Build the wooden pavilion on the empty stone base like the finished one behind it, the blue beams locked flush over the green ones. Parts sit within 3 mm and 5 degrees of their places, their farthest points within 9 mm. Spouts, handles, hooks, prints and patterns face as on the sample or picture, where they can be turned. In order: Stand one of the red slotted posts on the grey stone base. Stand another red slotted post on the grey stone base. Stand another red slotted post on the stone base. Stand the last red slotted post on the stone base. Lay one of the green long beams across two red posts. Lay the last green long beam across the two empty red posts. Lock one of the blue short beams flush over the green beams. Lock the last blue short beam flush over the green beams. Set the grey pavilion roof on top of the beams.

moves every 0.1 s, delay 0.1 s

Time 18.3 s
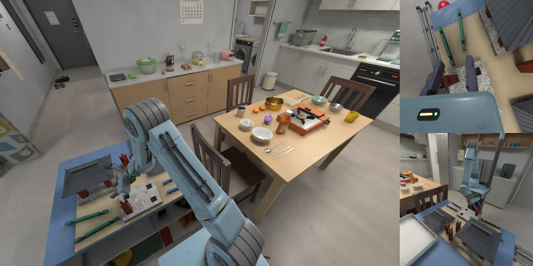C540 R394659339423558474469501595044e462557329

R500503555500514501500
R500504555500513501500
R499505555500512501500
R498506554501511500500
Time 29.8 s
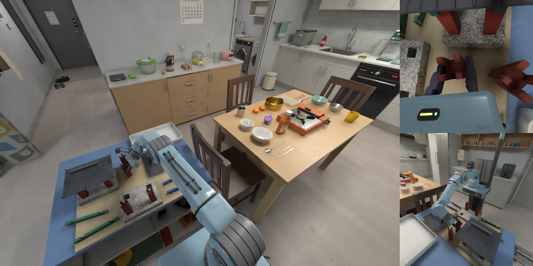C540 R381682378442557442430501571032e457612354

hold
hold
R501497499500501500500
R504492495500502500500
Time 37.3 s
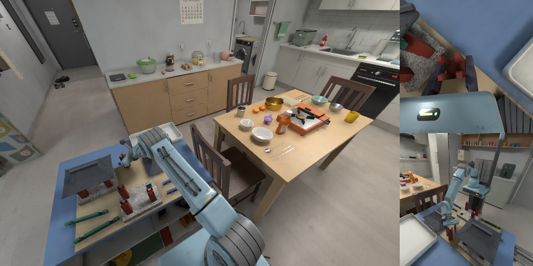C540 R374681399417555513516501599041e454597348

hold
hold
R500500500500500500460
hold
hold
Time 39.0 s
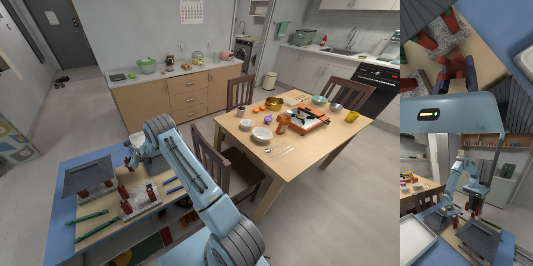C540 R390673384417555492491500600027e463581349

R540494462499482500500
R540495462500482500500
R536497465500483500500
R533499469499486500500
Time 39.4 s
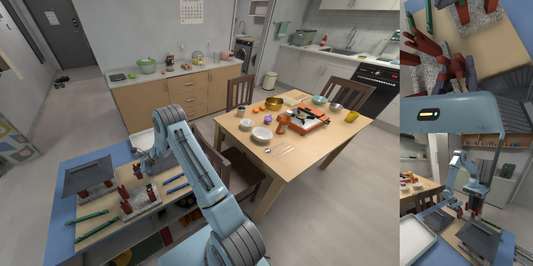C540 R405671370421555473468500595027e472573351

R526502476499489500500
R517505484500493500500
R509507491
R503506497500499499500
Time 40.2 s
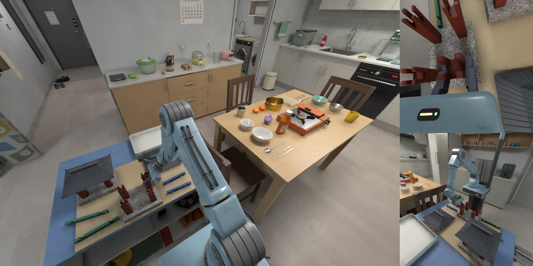C540 R419673357428555457449501586027e477571352

hold
R501501500
R501503500
R500505501500499500500
R499505501
R500505500
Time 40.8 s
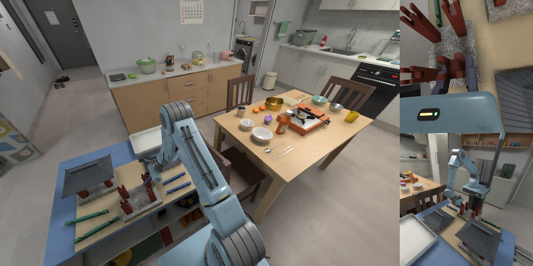C540 R419674357428555457449501586027e477572353

R500506499
R500506500
R500506500
R501505500
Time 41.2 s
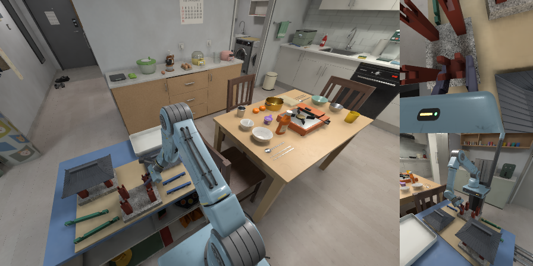C540 R419676357428555457449501586027e476574354

R501505500
R500504500
R500502500
hold
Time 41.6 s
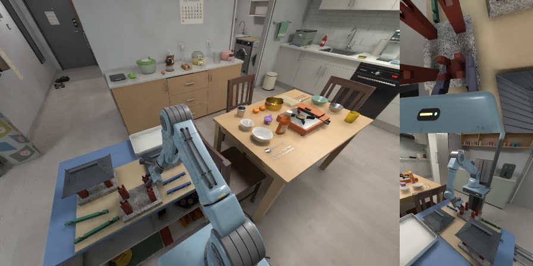C540 R419678357428555457449500586027e476576355

hold
R500500500500500500516
hold
hold
hold
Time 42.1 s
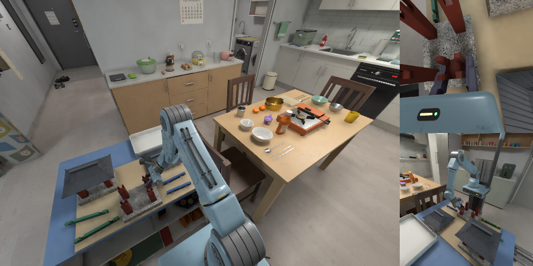C540 R419678357428555457449500586035e476576355

hold
hold
R498497500
R495492502
R489485498501500499500
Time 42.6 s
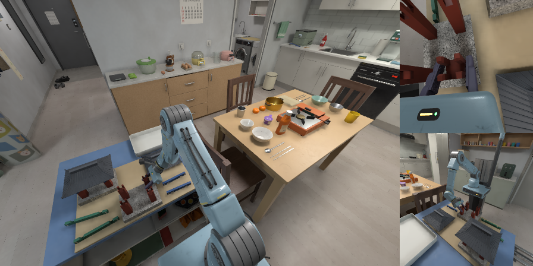C540 R419678357428555457449501586044e476575355

R482479491502500497500
R474475483502499496500
R469474477503499495500
R466477471504499493500
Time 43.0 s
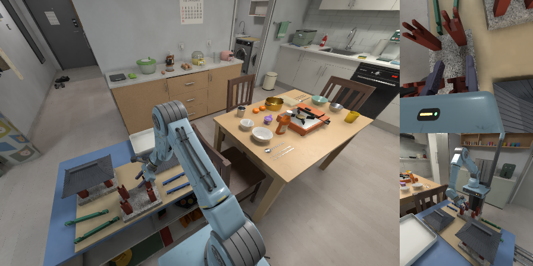C540 R411670353431558457448501585044e471568347

R466483465505499491500
R468494463506499491500
R470505459507499490500
R473515458506499490500
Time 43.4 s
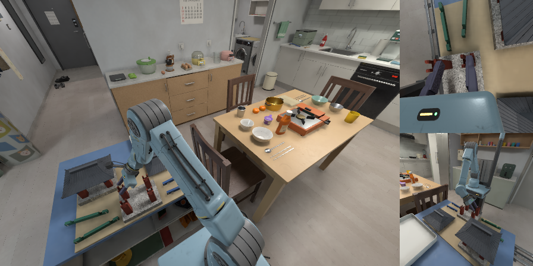C540 R397663338439569461447501585044e461559329

R474521459505499491500
R476527462505499493500
R476530463504499494500
R479530467503499496500
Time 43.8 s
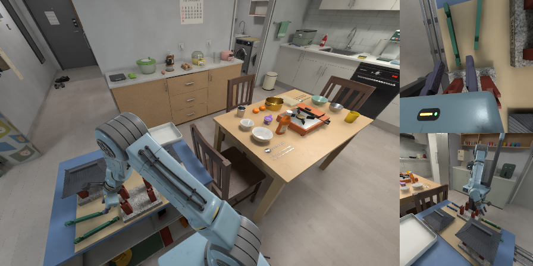C540 R385672320450580467445501584044e448562315

R482528473502500497500
R486523479501500498500
R490516485501500499500
R495510492
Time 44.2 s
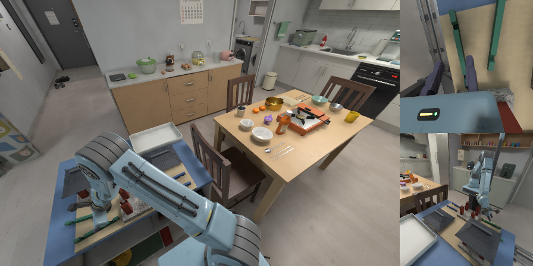C540 R377684307455584469445501583044e438571307

R498504497
hold
hold
hold
hold
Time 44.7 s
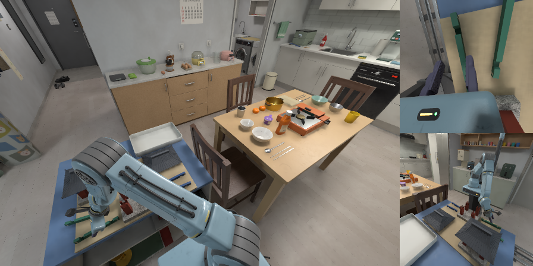C540 R376686305455584469445501583044e437573306

R501505499500499500484
R501511499
R501516499
R501518498
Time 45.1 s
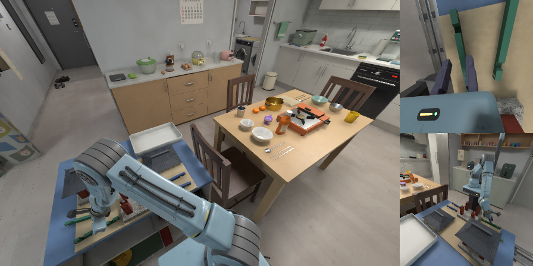C540 R376689305455584469444501583029e436575307

R502517498
R501512499
hold
R500501500
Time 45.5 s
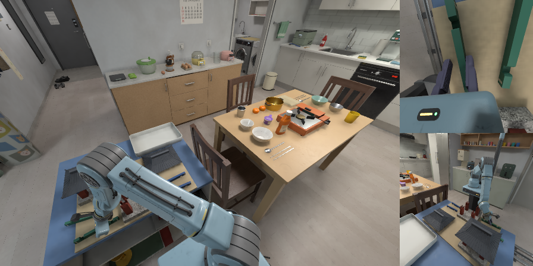C540 R377696304455584469444501583028e434580309

hold
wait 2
R500500500500500500473
hold
hold
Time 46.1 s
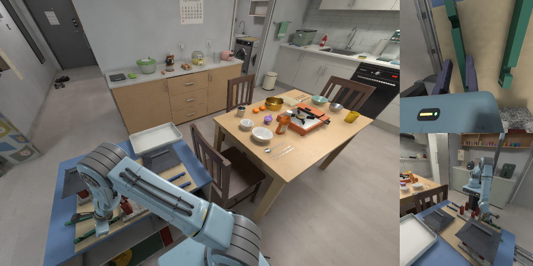C540 R377696304455584469444501583024e434580309

hold
hold
hold
R501496498
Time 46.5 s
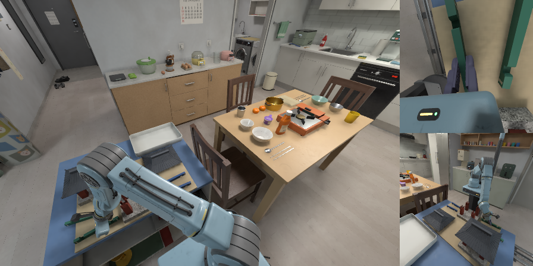C540 R377696304455584469444501583011e434580309

R503489495
R507480491500501500500
R512471490e511470487
R519463492500501500500e517463488
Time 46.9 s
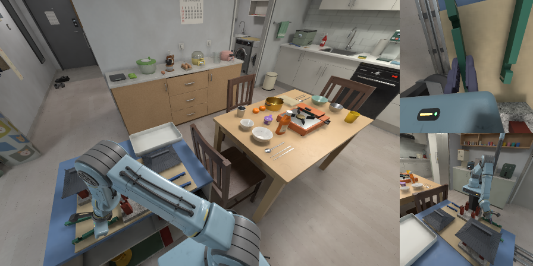C540 R378691302455584469445501583011e436576307

R526459497
R532461507500502499500
R536465515
R538470522500501500500
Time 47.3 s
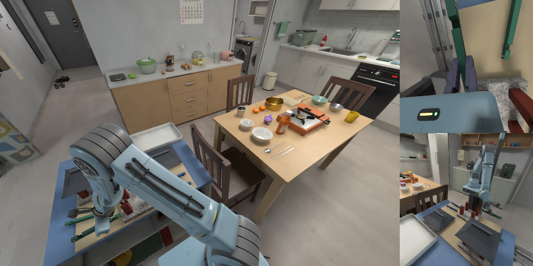C540 R389675301455584470446501584011e446559304

R538475526
R539479530500501500500
R539483533
R536488534
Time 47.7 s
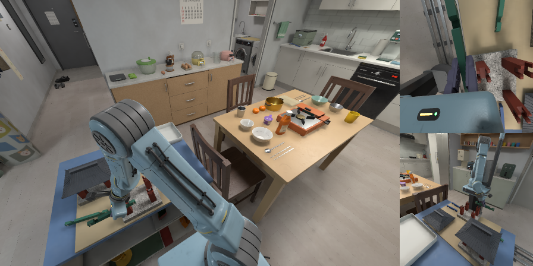C540 R406663312454584471448500585011e459547309

R531496534499501499500
R523504530
R512510522500501500500
R504511513
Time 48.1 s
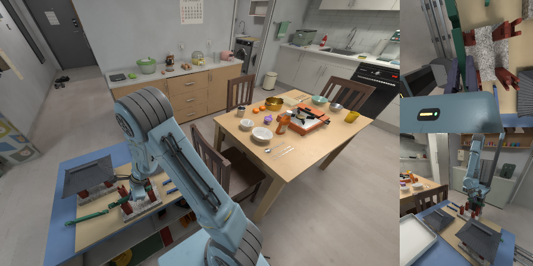C540 R419660326454584471449501586011e467544316

R501509505
hold
hold
R500501500
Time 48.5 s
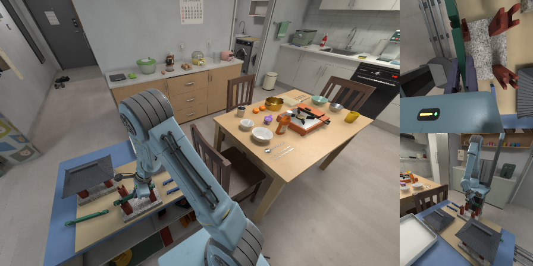C540 R421664330454584472449501586011e466547320

hold
R500500500
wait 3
R500501500
R500504500500499501500
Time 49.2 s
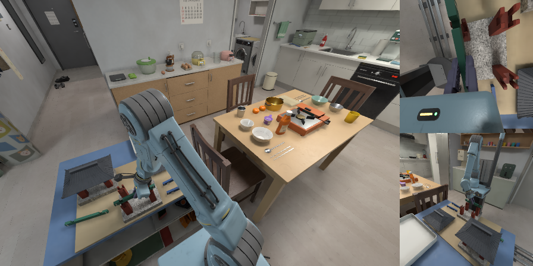C540 R421664330454584472449501586011e466547320

R500505500
R500505500
R500504500
R500505500
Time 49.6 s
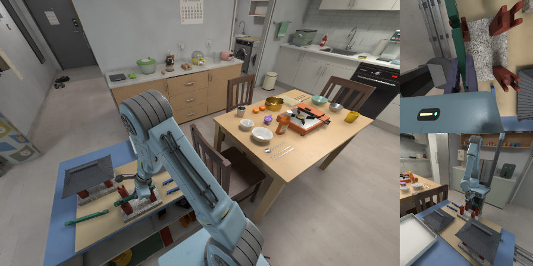C540 R421666330453584471448501586011e466549321

R500505500
R500505500
R500504500
R500504500
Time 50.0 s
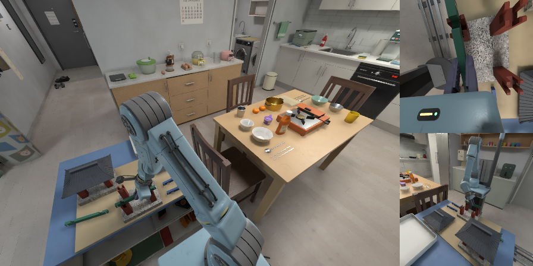C540 R420668330453584471449500586011e465550323

R500505500
R500505500
R500504500
R500504500
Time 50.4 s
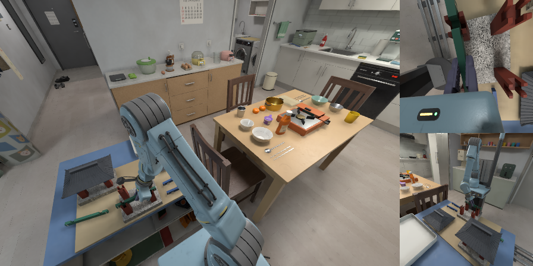C540 R420670330453584471449500586011e464552324

R500504500
hold
hold
R500500500
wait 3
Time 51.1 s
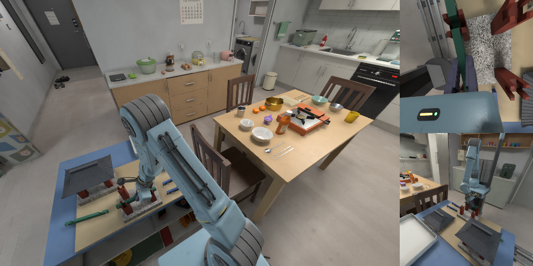C540 R420671330453584471449500586011e463552324

R500500500500500500516
hold
hold
hold
R498498501
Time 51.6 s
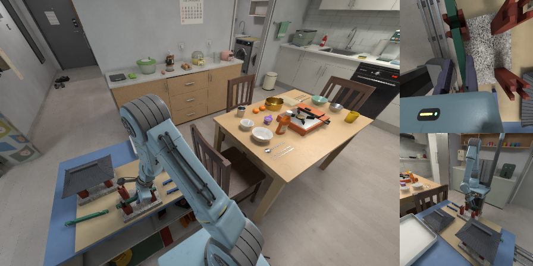C540 R420671330453584471449500586027e463552324

R495494502
R490489502500501500500
R482484498500503501500
R472482494500504501500
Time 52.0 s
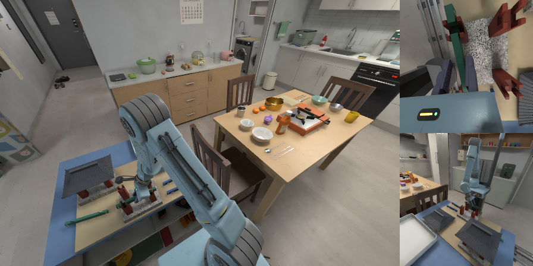C540 R418669331453584472449501586027e463551323

R463484491499505501500
R457491490499505501500
R454501490499505502500
R454512490499505502500
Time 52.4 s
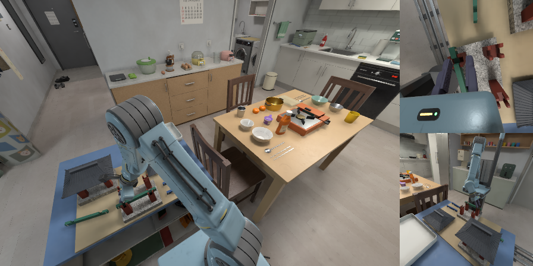C540 R403662327450583474455501589027e460550315

R457520491500504502500
R459525492500504501500
R460527493500503501500
R460528493500503501500
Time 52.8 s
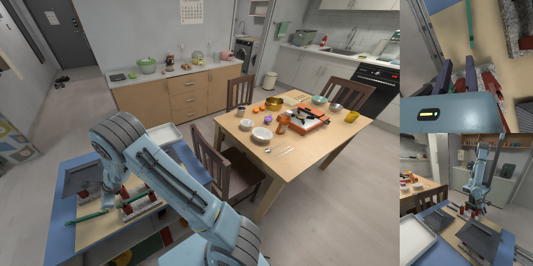C540 R384670323447581477461501592027e448560312

R460527493500503501500
R462524493500502501500
R467520495500501501500
R473515496500501501500
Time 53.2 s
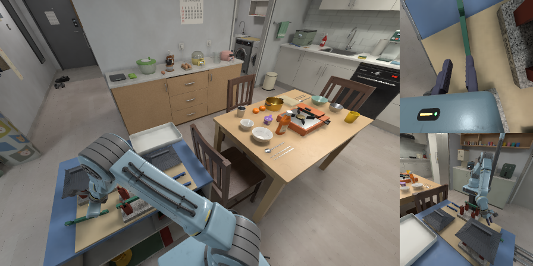C540 R366681319445581478465501594027e437574309

R481510498
R489506499
R495503500
hold
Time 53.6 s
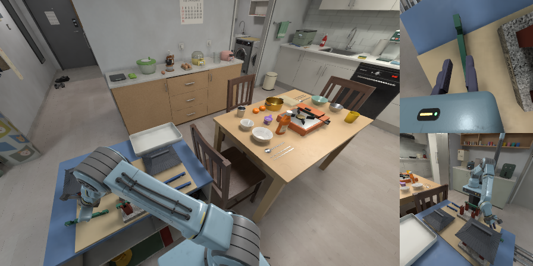C540 R357686318445580479466501594027e432582307

hold
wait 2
R500505500
R501511500500501500500
R501517499
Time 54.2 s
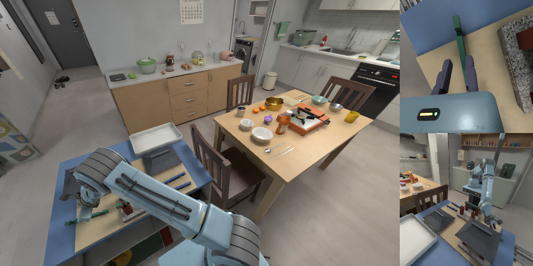C540 R357687318444580479466501594027e432583307

R501519498
R500516498
R501512498
R501506499
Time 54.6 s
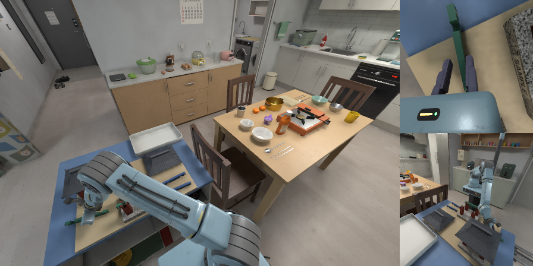C540 R357694318444580479467501594027e431589309

hold
R500500500
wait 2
R500500500499500500473
hold
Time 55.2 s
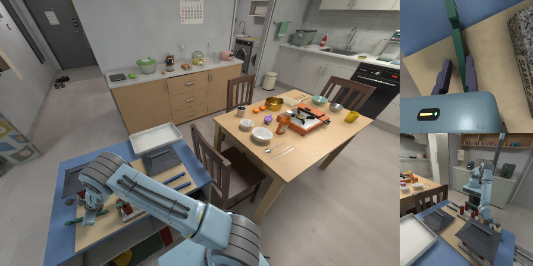C540 R357696317444580479466501594027e430590309

R500500500500500500500
hold
hold
hold
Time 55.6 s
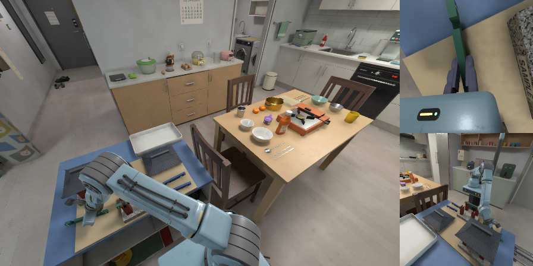C540 R357696317444580479466502594012e430590309

R501496501
R502489501
R505479503500499500500
R508470505
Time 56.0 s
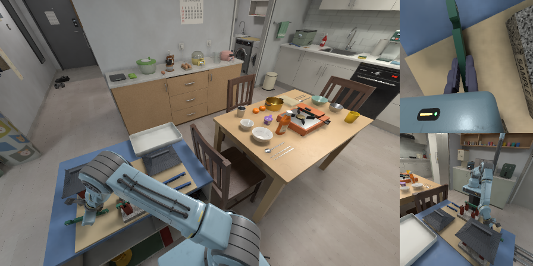C540 R358694317444580479466502594011e431588309

R513463507500499500500
R516457508500498500500
R521455512500497500500
R525458514500497500500
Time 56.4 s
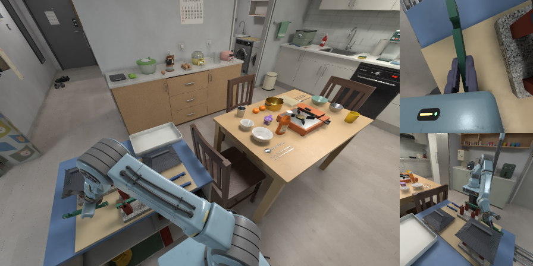C540 R363678320444580478464501593011e437574309

R529463517500497500500
R534470520500496499500
R539479523500496499500
R543489525500496500500
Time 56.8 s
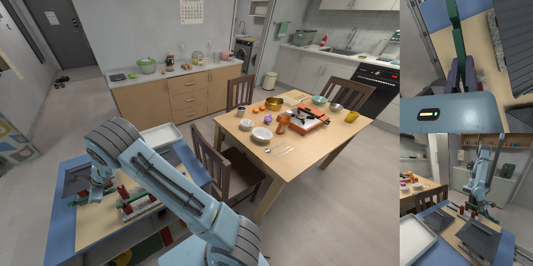C540 R376662328446580475459501591011e448559311

R544497526500495500500
R544502526500495500500e518495520
R542505525500496500500
R539507523499496500500
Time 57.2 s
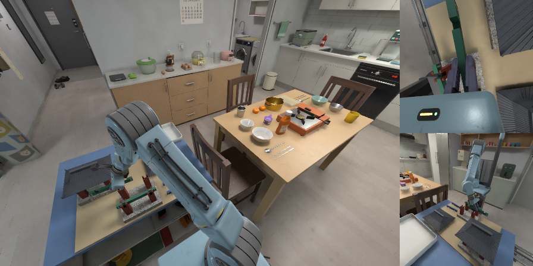C540 R395659339447580472453500588011e458554320

R531508519499497499500
R521508513500498499500
R513508507
R506507503
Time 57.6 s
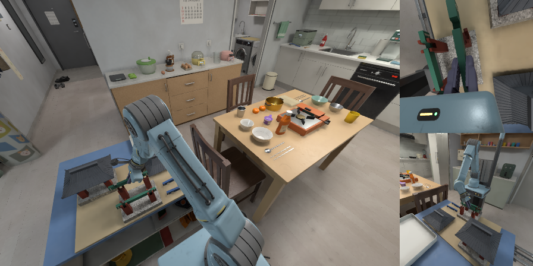C540 R407662347449580469450501586011e463555327

hold
R499501500
hold
hold
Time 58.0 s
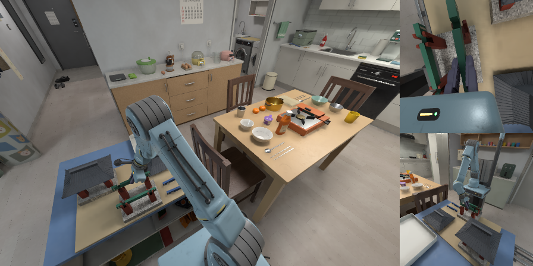C540 R410664348449580469449501586011e464556329

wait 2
R500501500
R500503500500499501500
R500505501
R500505501
R500505500
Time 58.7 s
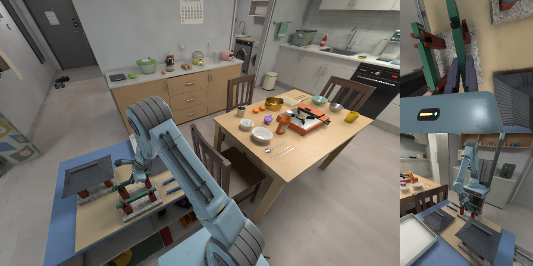C540 R410665348448580468449501586011e464557330

R500505499
R500505500
R500504500
R500504500
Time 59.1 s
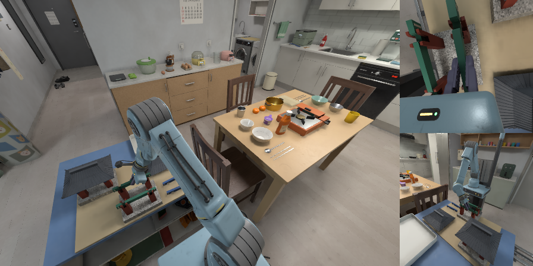C540 R410668348449580469449501586011e463558331

R500505500
R500505500
R500504500
R500504499
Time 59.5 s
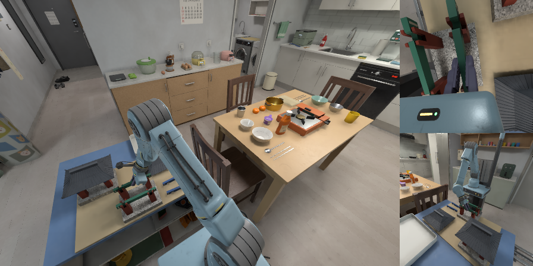C540 R410670349448580468449501586011e462559332

R500505500
R500504500
hold
hold
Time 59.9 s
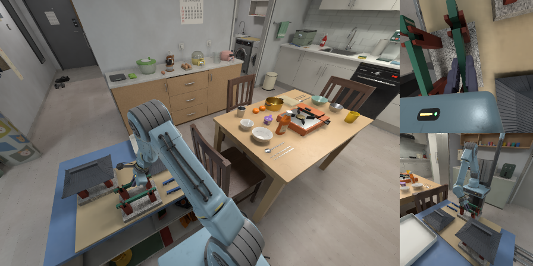C540 R410671348448580469449501586011e462561333

R500500500
hold
hold
hold
R500500500500500500516
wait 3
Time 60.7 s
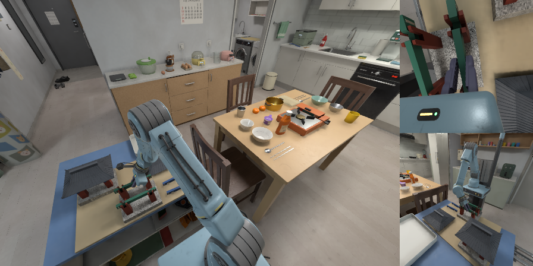C540 R410671348448580468449501586020e462560333

R500499501
R501495505
R505489508
R513484510499500502500
